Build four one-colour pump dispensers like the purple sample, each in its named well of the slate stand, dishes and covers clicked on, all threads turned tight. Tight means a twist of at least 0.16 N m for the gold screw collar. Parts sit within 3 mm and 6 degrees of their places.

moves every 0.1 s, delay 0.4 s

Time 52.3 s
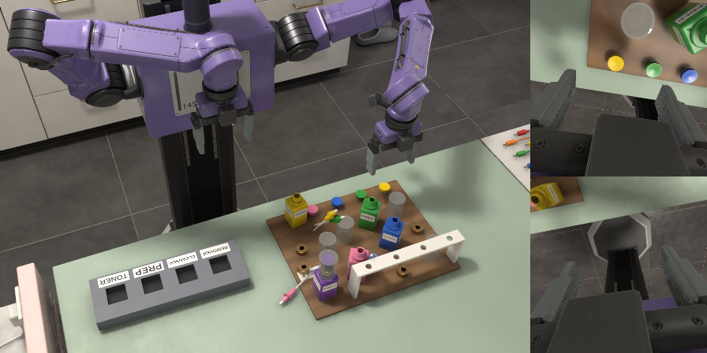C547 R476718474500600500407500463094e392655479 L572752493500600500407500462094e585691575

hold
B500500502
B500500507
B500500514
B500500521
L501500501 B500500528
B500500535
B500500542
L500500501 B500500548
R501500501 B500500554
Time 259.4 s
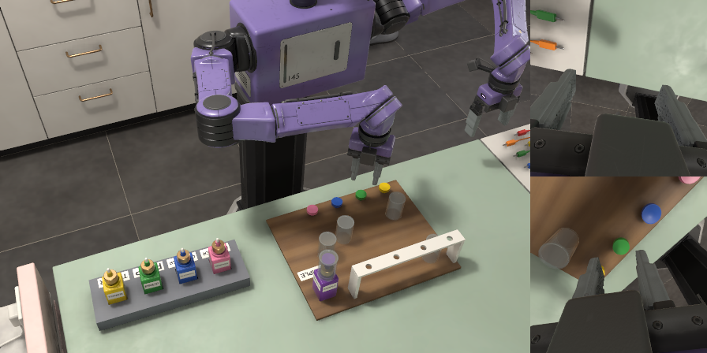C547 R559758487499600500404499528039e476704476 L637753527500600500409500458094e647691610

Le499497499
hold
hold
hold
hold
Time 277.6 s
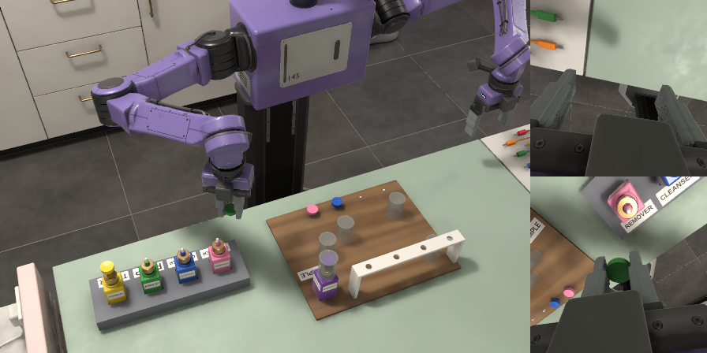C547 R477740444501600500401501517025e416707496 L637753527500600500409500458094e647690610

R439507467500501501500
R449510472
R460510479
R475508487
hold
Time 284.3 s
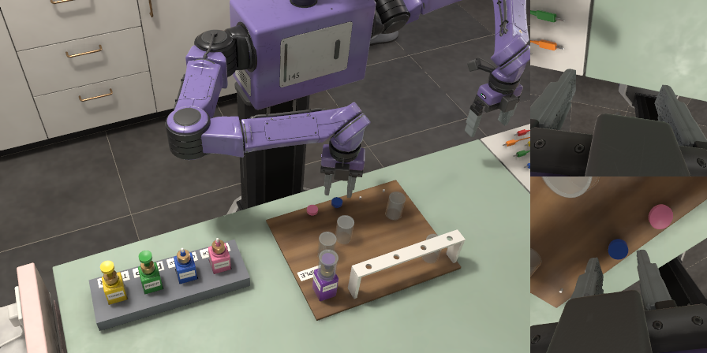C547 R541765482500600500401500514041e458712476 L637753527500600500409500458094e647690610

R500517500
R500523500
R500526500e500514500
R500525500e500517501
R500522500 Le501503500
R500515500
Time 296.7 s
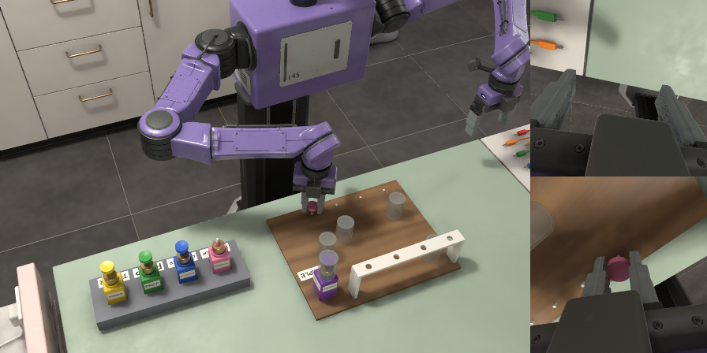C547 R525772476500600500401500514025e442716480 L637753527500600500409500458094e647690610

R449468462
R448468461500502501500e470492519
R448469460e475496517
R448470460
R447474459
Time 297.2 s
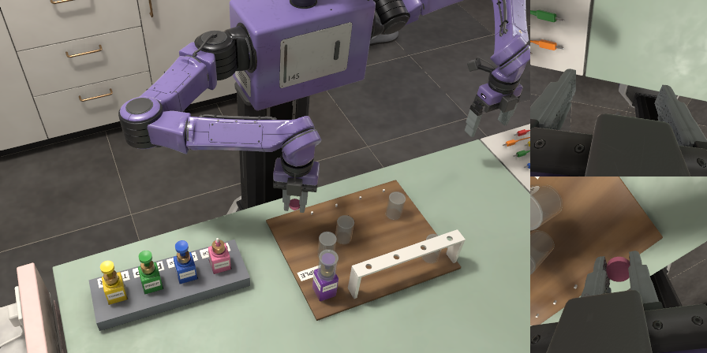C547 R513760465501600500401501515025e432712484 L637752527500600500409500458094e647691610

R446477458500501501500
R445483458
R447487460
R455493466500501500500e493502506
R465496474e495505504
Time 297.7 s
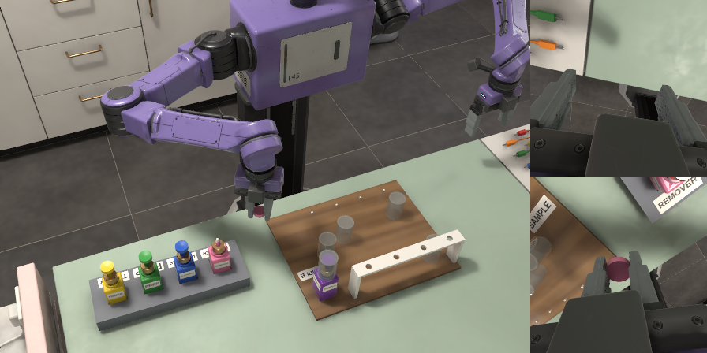C547 R492748450500600500401500516025e422709491 L637752527500600500409500458094e647690610

R478499483e498503502
Re499501501
hold
hold
hold
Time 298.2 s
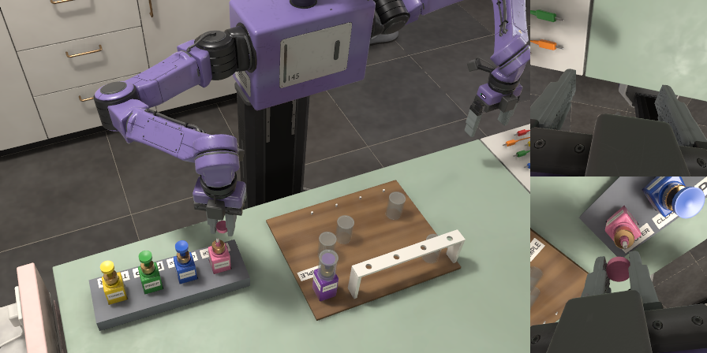C547 R475744436500600500401500517025e418709494 L637753527500600500409500458094e647691610

R500503500
R500506500
R500509500
R500510499499500500500
R499511499
R499511500
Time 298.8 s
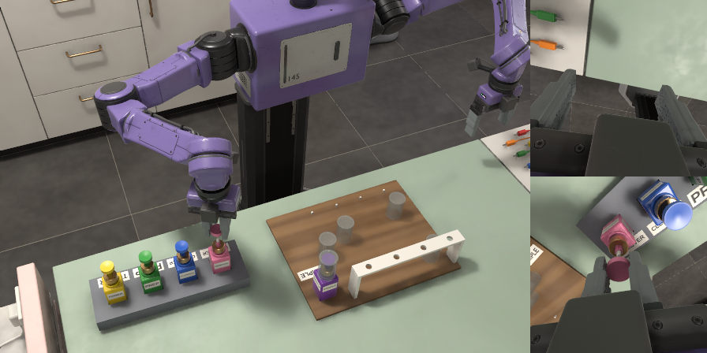C547 R473744434500600500402500517025e418709494 L637752527500600500409500458094e647691610

R500511500
R500511500
R500509500
R500506500
R500500500
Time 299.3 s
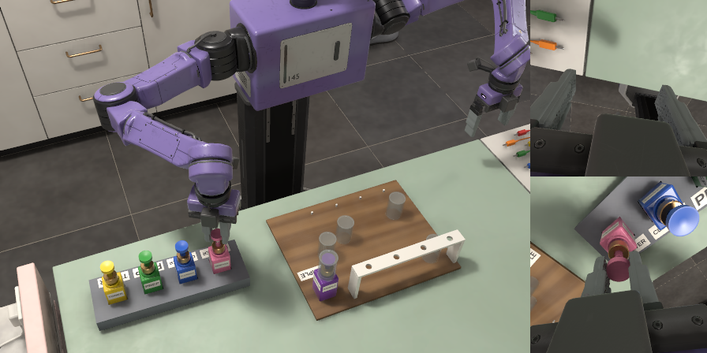C547 R473748434500600499402500517025e417710495 L637752527500600500409500458094e647691610

R500496500
R500495500
hold
R500496500
hold
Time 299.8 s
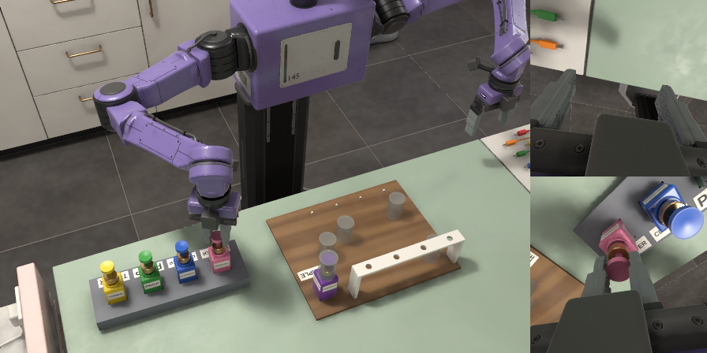C547 R473750434500600499402500517025e417710495 L637752527500600500409500458094e647691610

hold
hold
hold
hold
R500502500
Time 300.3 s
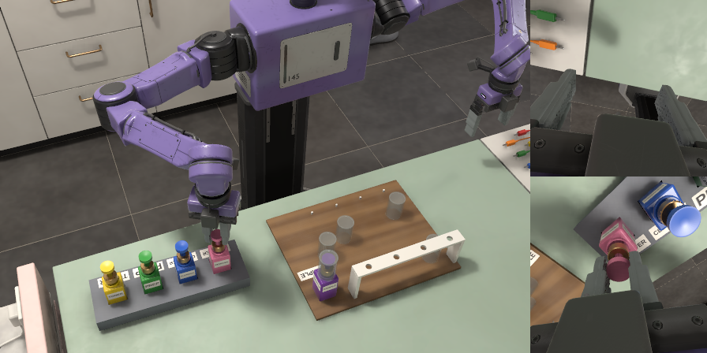C547 R473748434500600499402500517025e417710495 L637752527500600500409500458094e647691610

R500504500
hold
R500503500500500500514
hold
hold
hold
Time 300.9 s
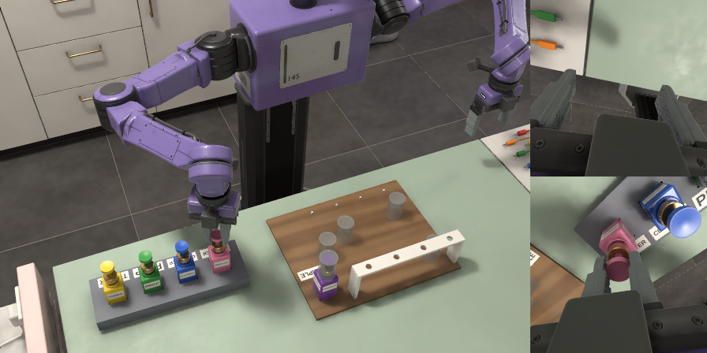C547 R473749434500600499402500517025e417710495 L637752527500600500409500458094e647691610

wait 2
R505488502
R512478505
R530474512500501500500e513492489
R547478519e518493485
R561486525500502500500e527493479
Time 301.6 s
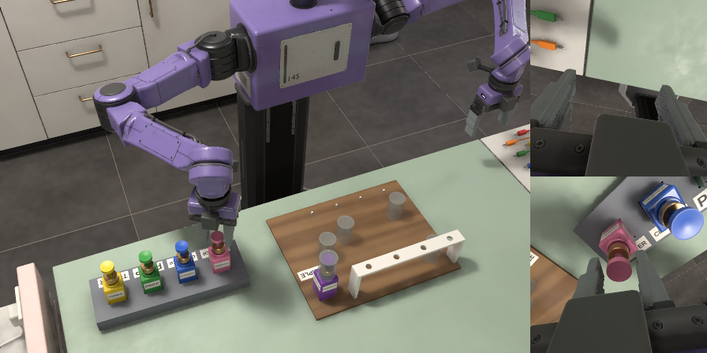C547 R473750434500600499402500517039e417710495 L637752527500600500409500458094e647691610

R568493528500502500514e530493478
R570497529
R571499529500502500500
R571499530e542490478
R572500530500502500500e546490479
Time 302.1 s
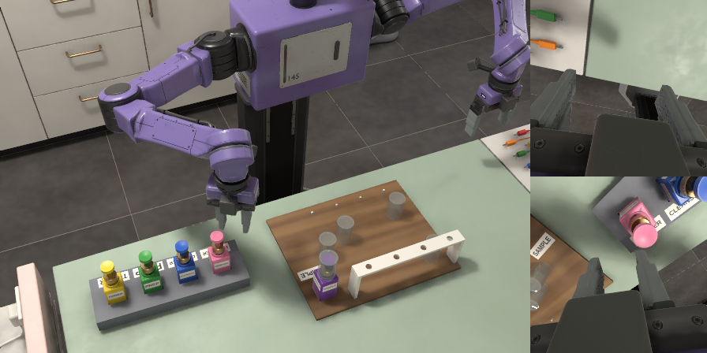C547 R484742439500600499402500518039e422708491 L637752527500600500409500458094e647691610

R572500530e549490481
R572500529500502499500e552491483
R571502529e557492485
R571504529500502499500e559495488
R571508529e560495492
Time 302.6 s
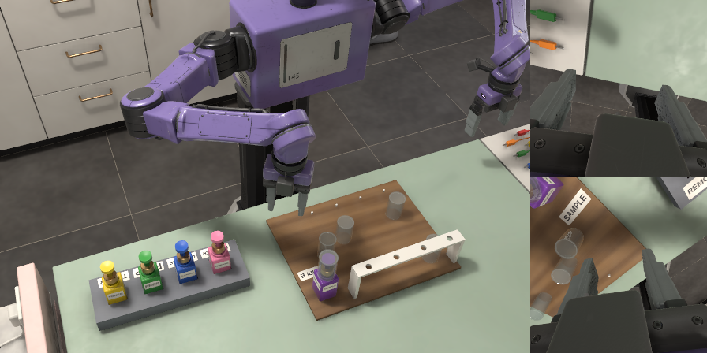C547 R512741450499600499402499521053e437704482 L637753527500600500409500458094e647691610

R571513529500502499500e562500495
R570518528500502499500e561502499
R568523528500502499500e562508502
R565527526e560512505
R560529525500502499500e556514508
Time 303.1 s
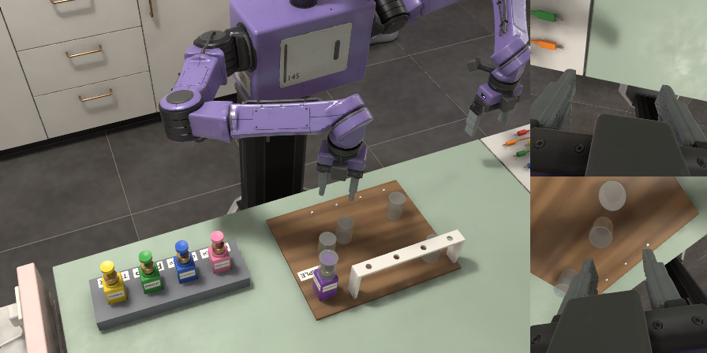C547 R539742462499600500403499523053e458701477 L637752527500600500409500458094e647691610

R550526520e546514509
R539521516
R524513509
hold
hold
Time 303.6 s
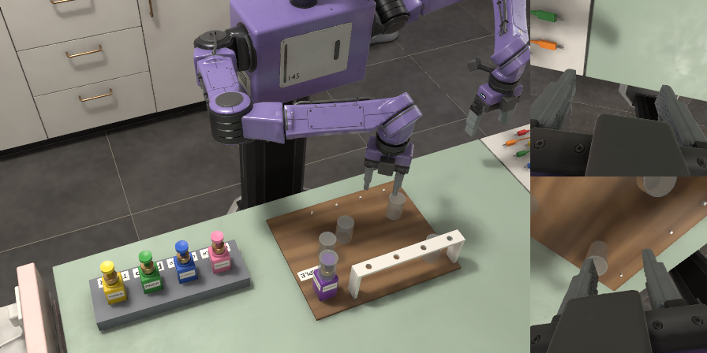C547 R565751472499600500403499526053e482703478 L637752527500600500409500458094e647690610

hold
R500500500
hold
R500501500
R500509500
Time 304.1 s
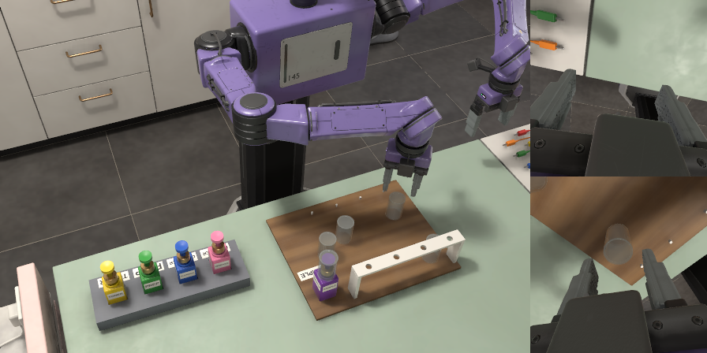C547 R575756477500600500404500527053e492705480 L637753527500600500409500458094e647691610

R500517499
R500524499
R500526499e499515499
R500525500e500515499
R500522500e499517499
R500515500e499512499
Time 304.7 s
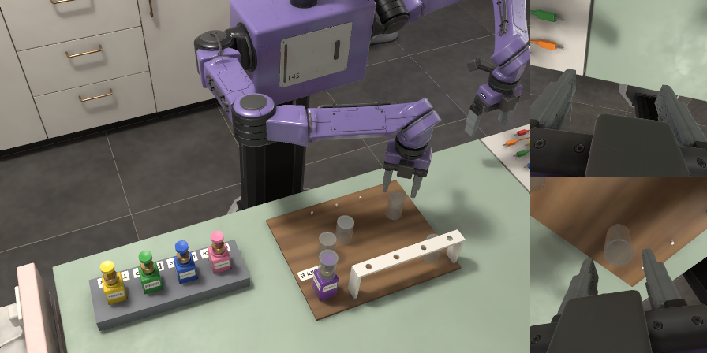C547 R576757477500600500404500527053e492706480 L637752527500600500409500458094e647691610

Re498506500
R499504500
hold
hold
hold
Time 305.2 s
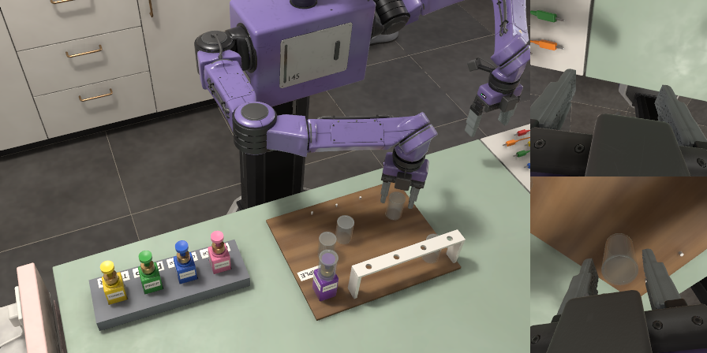C547 R576767476500600500404500527053e492712480 L637752527500600500409500458094e647691610

R500499500500500500460
R500499500500500500460
R500499500500500500460
R500500500500500500490
R500500500500500500490
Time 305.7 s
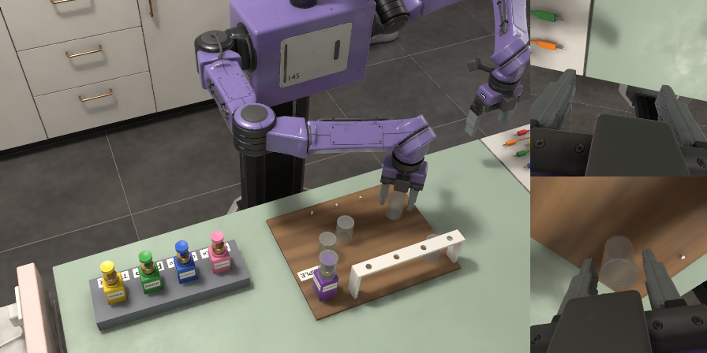C547 R575768476500600500404500527053e492712480 L637753527500600500409500458094e647691610

R500500500500500500490
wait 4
R499490500
R497481499
R490472497500502500500
R481469493500505500500e480484495
R466467487500508500500e467483492
R453467482500511500500e455483491
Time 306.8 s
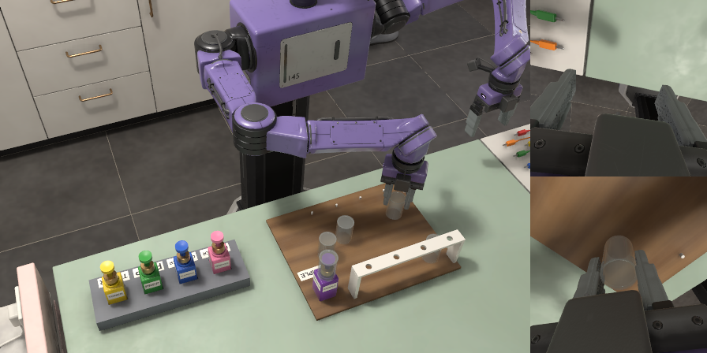C547 R575767476500600500404500527038e492712480 L637753527500600500409500458094e647691610

R443467477500513500500e445478493
R438467476501515501500e443479496
R436466476501515501500e442480500
R436466476501516501500e444483503
R436466476500515501500e444483507
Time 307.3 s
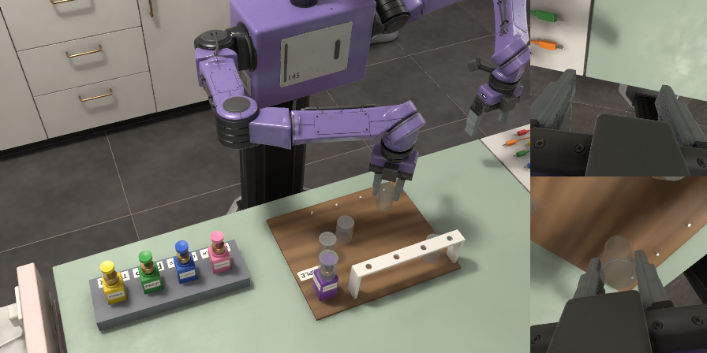C547 R567756473501600499406501533038e483705478 L637753527500600500409500458094e647690610

R435466475500516501500e445482511
R434468475500515501500e447479515
R433471475501516501500
R432475475501516501500
R431480474501516501500e453496519
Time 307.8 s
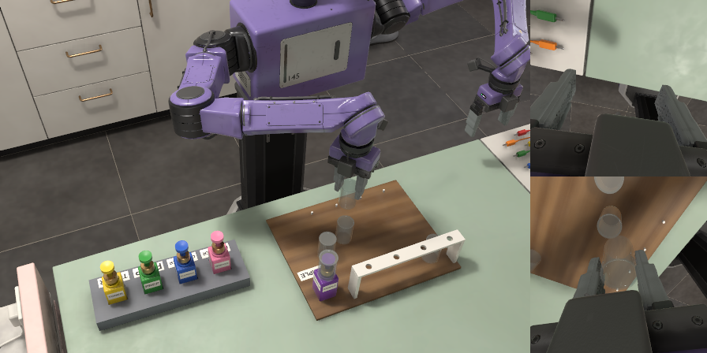C547 R541742463501600499415501553038e461698477 L637752527500600500409500458094e647691610

R430485473501515501500e455503519
R429490472500515501500e458507519
R428495472500515501500e460509520
R428498472500516501500e463512520
R428500473500516501500
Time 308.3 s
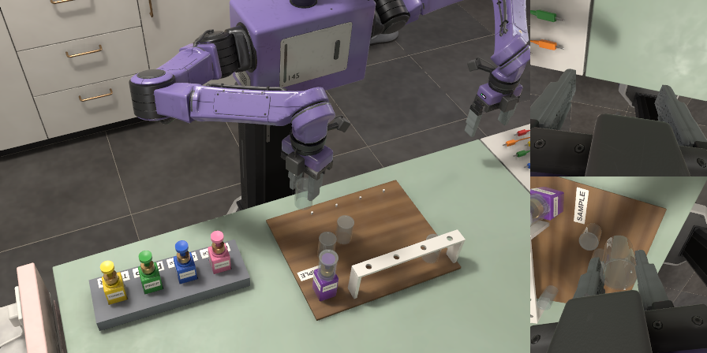C547 R515732453500600500428500569038e441692483 L637753527500600500409500458094e647691610

R428500472500516501500
R428500472500515501500
R428500472500515501500
R428500472500515500500
R428500473500515500500e486511510
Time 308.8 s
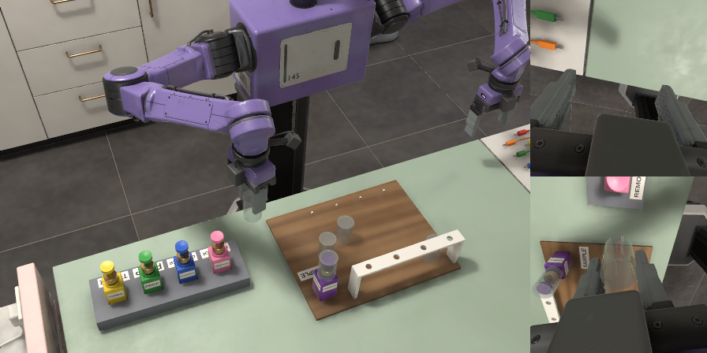C547 R488730442500600500443500582038e425696491 L637753527500600500409500458094e647691610

R428500473500515501500
R428501473500516501500
R428501472500516501500
R428502472500516501500
R430504473500516501500
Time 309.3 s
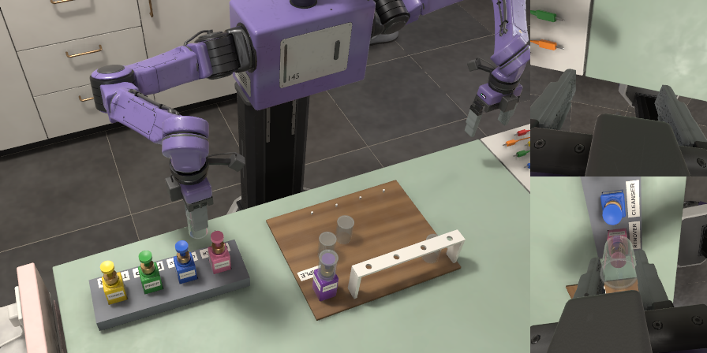C547 R461730431501600500461500592038e417699497 L637753527500600500409500458094e647691610

R433507475499515501500
R443510479499512501500
R455511483499509501500e507503492
R472508489
hold
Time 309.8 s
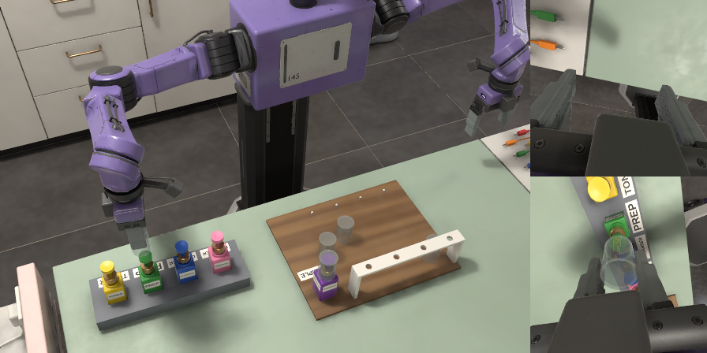C547 R434730420500600501481499598038e415701498 L637752527500600500409500458094e647691610

hold
hold
R500500500
hold
R500501500
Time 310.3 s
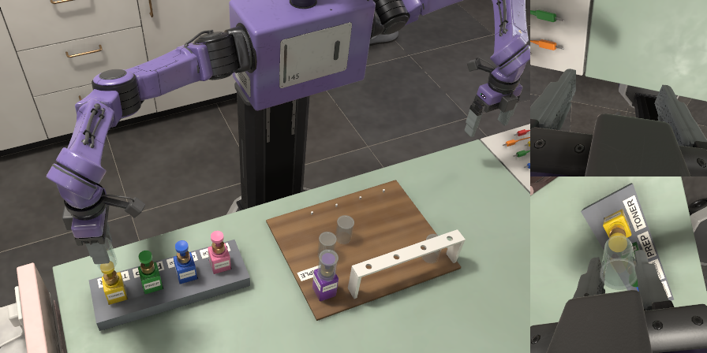C547 R420733415500600501491499600038e418701495 L637752527500600500409500458094e647691610

R500504500
R499507500
R499512501499500500500
R499516501
R500523500
R500528500
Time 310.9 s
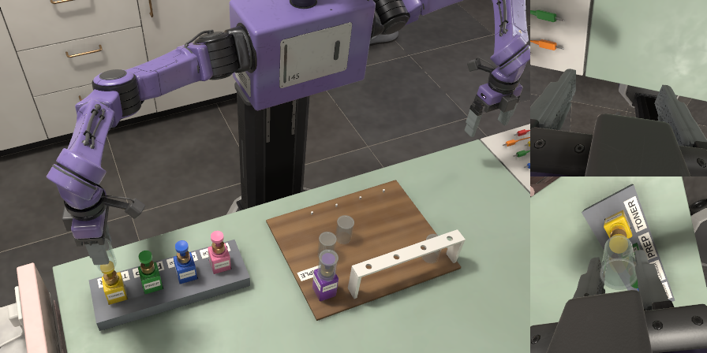C547 R419734415500600500491500600038e418701495 L637752527500600500409500458094e647691610

R500529500
R500526500
R500521500
R500516500
R500513500
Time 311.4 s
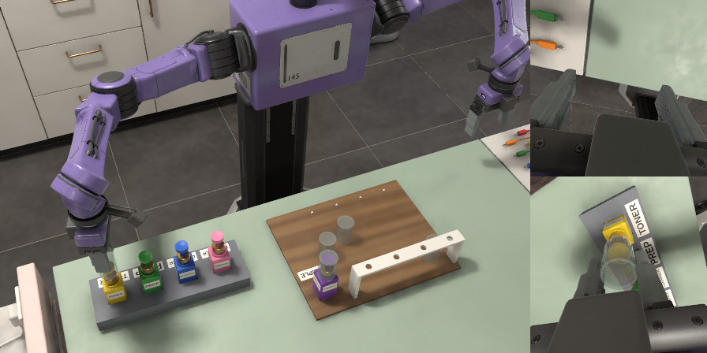C547 R419742415500600500491500600038e416704497 L637752527500600500409500458094e647691610

R500512500
R500511501
R500511500
R499511500
R499510499
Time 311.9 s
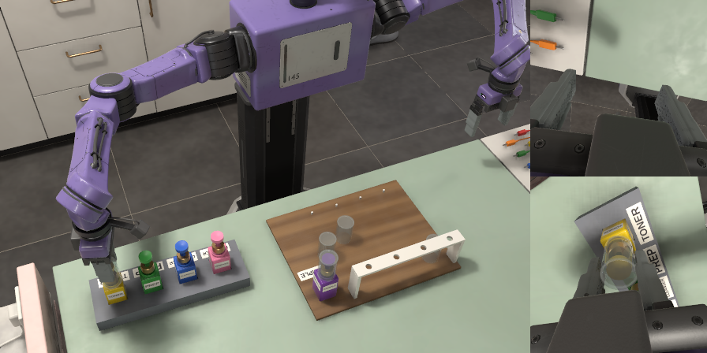C547 R419749415500600499491501600038e414706498 L637752527500600500409500458094e647691610

R499503499
R499497499
R499495500
hold
hold
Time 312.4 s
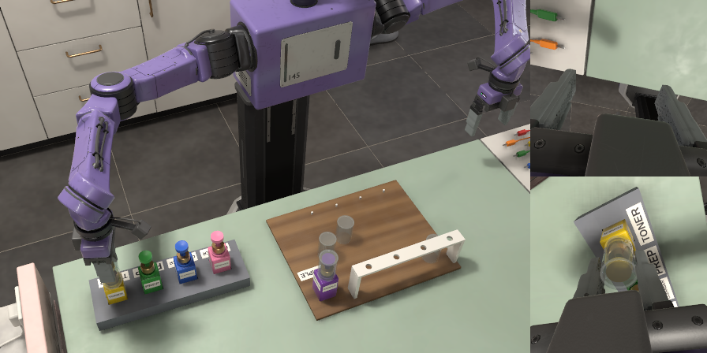C547 R419750415499600499491501600038e414706498 L637753527500600500409500458094e647691610

hold
hold
hold
R500502499
R500504500
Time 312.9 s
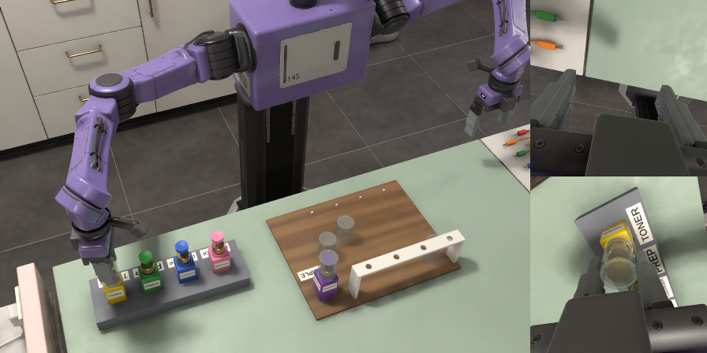C547 R419749415500600499491501600038e414706498 L637752527500600500409500458094e647691610

hold
R500503500500500500513
R500501500
hold
hold
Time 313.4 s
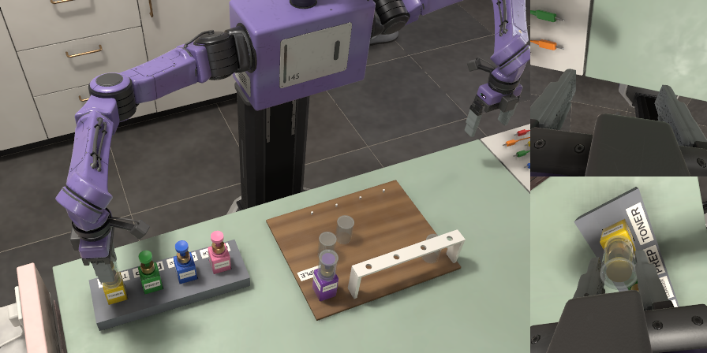C547 R419749415500600499491501600038e414706498 L637752527500600500409500458094e647691610

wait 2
R501487500
R505475501
R520467505500497500500
R538468511500494500500e500495501
R556476516500489500500e499498501
R566485518501486500503
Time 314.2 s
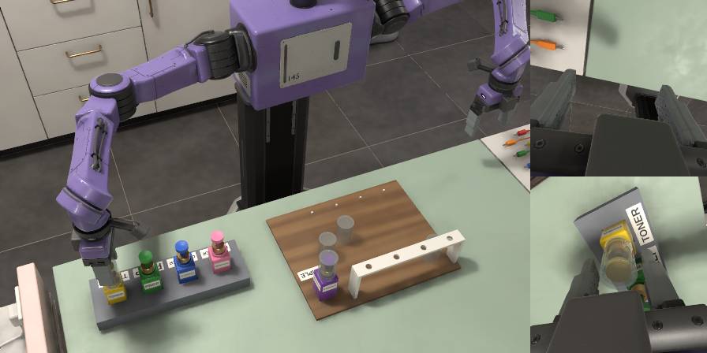C547 R419749415500600500491500600051e414706498 L637752527500600500409500458094e647691610

R571493520501484500500
R574498520501484500500
R574500521501484500500
R575500521501485500500
R575500521500485500500e515494487
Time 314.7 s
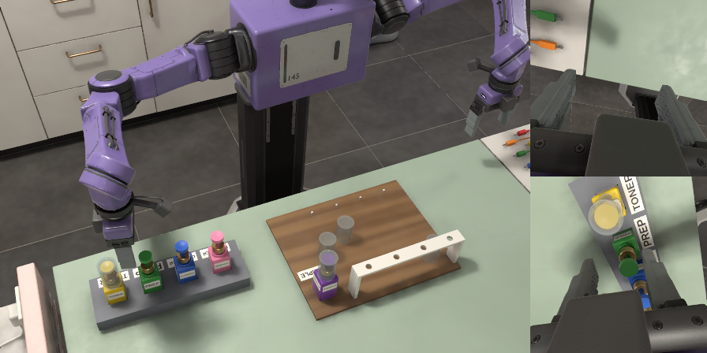C547 R431739418500600499484501599053e414704498 L637752527500600500409500458094e647691610

R575500521500485499500e519494484
R575502521500485499500e522493483
R575503521501485499500e526493481
R574506521501485500500
R574509521501485499500
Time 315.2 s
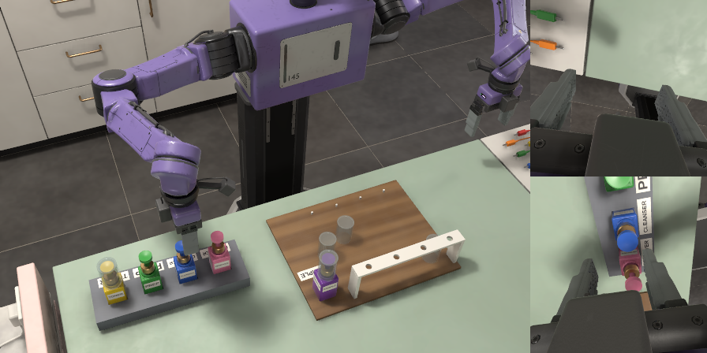C547 R461738426499600499462500593054e418702495 L637752527500600500409500458094e647691610

R573515520500485499500
R572520520500485499500e536501480
R570525519500485500500e539505480
R568529519500485500500e542508480
R566531518500485499500e543509482
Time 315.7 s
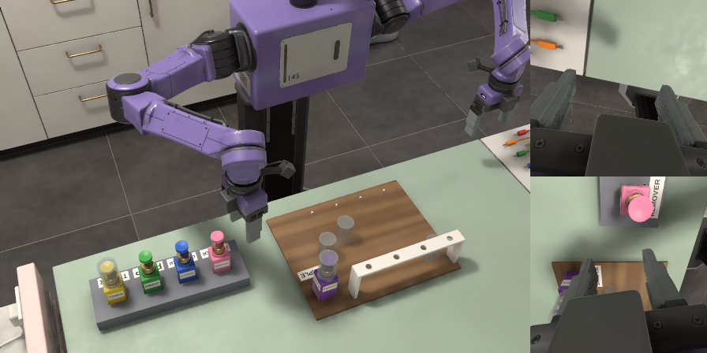C547 R487739433499600500446500584054e428699488 L637752527500600500409500458094e647690610

R562531517500486499500e542509485
R552526514500488499500e538509488
R539520510500491499500e529507492
R524513506e518507495
R512507503e508503498
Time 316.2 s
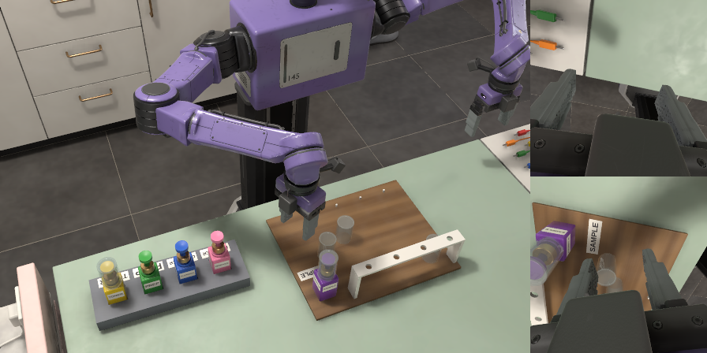C547 R517748442499600500429499571054e444699480 L637752527500600500409500458094e647691610

Re503502499
hold
hold
R500508500
R500517500
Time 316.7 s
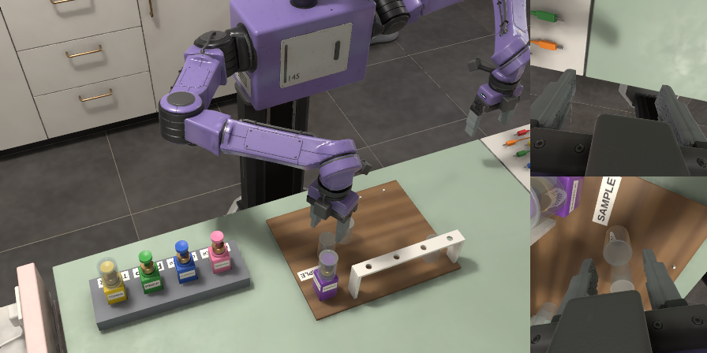C547 R532756446499600500422499562054e454702477 L637753527500600500409500458094e647691610

R499524500
R500526500
R500525499e499512499
R500522500e499513499
R500516500
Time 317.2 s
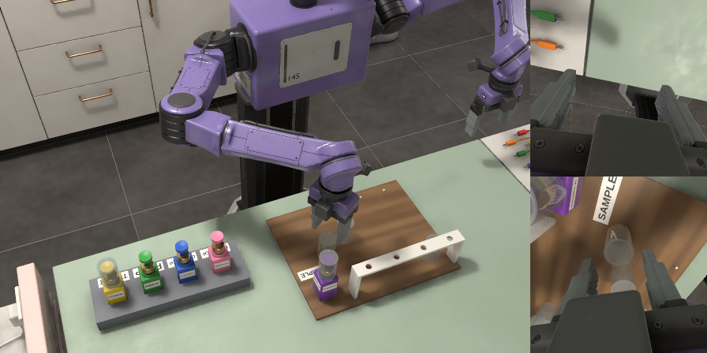C547 R533758446500600500421500562054e455703477 L637753527500600500409500458094e647691610

hold
hold
hold
hold
R500500500500500500460
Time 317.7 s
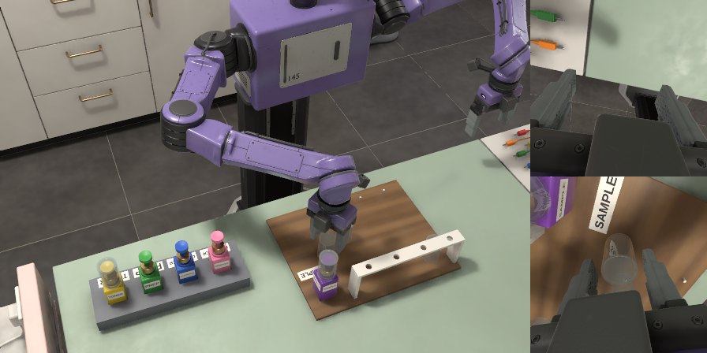C547 R532767446500600500421500562054e455707476 L637753527500600500409500458094e647691610

R500500500500500500460
R499500500500500500460
R500500500500500499490
R500500500500500500490
R500500500500500500490
hold
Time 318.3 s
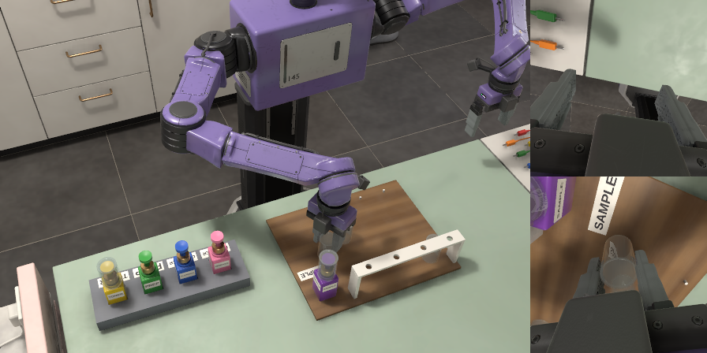C547 R533768446500600500421500562038e455708476 L637752527500600500409500458094e647691610

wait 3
R499491500
R498481500
R494471499
R488467497e491488503
R477461494
